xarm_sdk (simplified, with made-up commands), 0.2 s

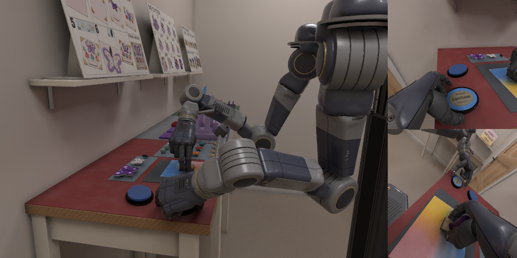R 437 -66 840, 1 1 -100, -1 100 1, 26, tips 15 27 124, 24 67 126, 7 68 125, -10 43 56, -22 42 51. L 399 184 835, 10 -61 -79, -99 -14 -2, 53, tips 15 -2 125, 15 -95 125, 6 -43 75, -10 -40 66, -21 -39 60. Base. Camera 256 761 1144, 19 -96 -22, -98 -20 1
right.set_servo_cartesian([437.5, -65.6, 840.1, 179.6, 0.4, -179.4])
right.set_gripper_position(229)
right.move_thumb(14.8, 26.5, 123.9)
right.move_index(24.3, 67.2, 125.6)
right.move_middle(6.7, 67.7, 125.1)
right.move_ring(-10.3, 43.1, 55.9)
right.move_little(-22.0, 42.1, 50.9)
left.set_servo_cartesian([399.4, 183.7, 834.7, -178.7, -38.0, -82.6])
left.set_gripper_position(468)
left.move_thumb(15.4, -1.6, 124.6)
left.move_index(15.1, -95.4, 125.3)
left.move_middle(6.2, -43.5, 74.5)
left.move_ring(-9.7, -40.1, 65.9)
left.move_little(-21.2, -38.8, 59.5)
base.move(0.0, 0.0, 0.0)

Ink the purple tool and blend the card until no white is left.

right.set_servo_cartesian([439.9, -121.1, 838.5, 179.9, 0.1, -179.3])
right.set_gripper_position(101)
right.move_thumb(18.8, 56.9, 112.1)
right.move_index(22.1, 51.8, 121.0)
right.move_middle(5.8, 53.8, 119.8)
right.move_ring(-10.4, 43.3, 55.8)
right.move_little(-21.3, 41.2, 51.5)
left.set_servo_cartesian([399.6, 183.4, 834.5, -178.5, -38.0, -82.7])
left.set_gripper_position(472)
left.move_thumb(14.5, -0.7, 124.6)
left.move_index(14.9, -95.8, 125.5)
left.move_middle(6.2, -43.5, 74.8)
left.move_little(-21.0, -38.9, 59.7)
base.move(0.1, 0.0, 0.0)
